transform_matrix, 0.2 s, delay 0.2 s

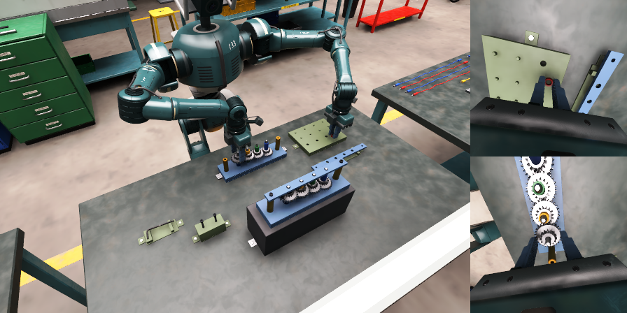R 390 -71 88, -1 -1 -100, 100 7 -1, 46. L 450 355 41, -1 1 -100, 100 -2 -1, 16. Base. Camera 1007 -358 779, -64 28 -72, 46 89 -6
right matrix: -0.073 0.997 -0.007 0.390 0.997 0.073 -0.007 -0.071 -0.007 -0.008 -1.000 0.088; gripper: 0.046
left matrix: 0.022 1.000 -0.011 0.450 1.000 -0.021 0.011 0.355 0.011 -0.011 -1.000 0.041; gripper: 0.016
base: 0.000 0.000 0.000

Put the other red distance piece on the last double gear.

right matrix: -0.095 0.996 -0.004 0.431 0.995 0.095 -0.007 -0.118 -0.006 -0.004 -1.000 0.139; gripper: 0.020
left matrix: 0.023 1.000 -0.008 0.440 1.000 -0.022 0.011 0.281 0.011 -0.009 -1.000 0.085; gripper: 0.000
